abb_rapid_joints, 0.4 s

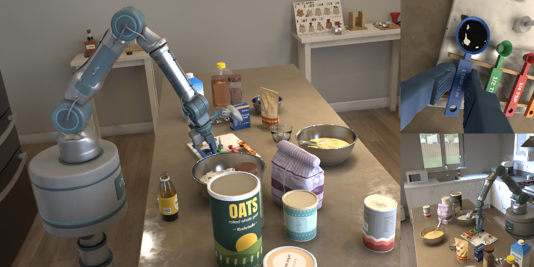R joints 5 34 119 47 22 21, 543 21 41, 20 26 -95, 91 31 27, 18. Torso joints 272. Base. Camera 506 -1684 853, 0 92 -39, 99 -4 -10
MoveAbsJ [5.4,34.5,119.5,47.0,22.1,21.3], vmax, fine, tool0;
g_MoveTo 17.9;
Set_torso [272.1];
Set_base [0.0,0.0,0.0];

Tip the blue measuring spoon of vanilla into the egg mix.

MoveAbsJ [6.6,33.7,119.2,51.7,23.6,17.6], vmax, fine, tool0;
g_MoveTo 14.6;
Set_base [0.1,0.2,0.0];
